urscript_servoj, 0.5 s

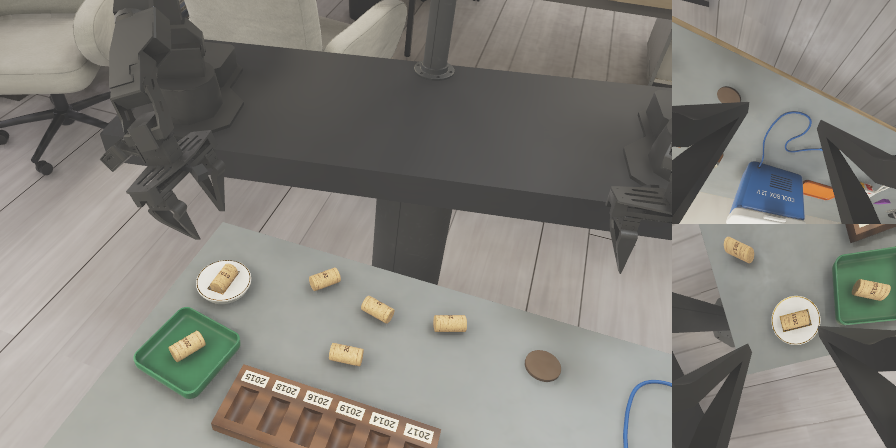R joints 18 9 112 23 50 106, 420 -285 118, 7 34 -94, 98 -20 1, 64. L joints 26 2 116 -7 50 31, 406 320 135, 22 -1 -97, -2 100 -1, 66. Camera 976 23 685, -71 -15 -69, -21 98 1
servoj([0.3221, 0.1634, 1.9582, 0.4042, 0.8725, 1.8482]) # right
rq_move(6) # right
servoj([0.4584, 0.0408, 2.0294, -0.1224, 0.8696, 0.5455]) # left
rq_move(0) # left

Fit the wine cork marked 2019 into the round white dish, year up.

servoj([0.3204, 0.0639, 1.9612, 0.3708, 0.9647, 1.8975]) # right
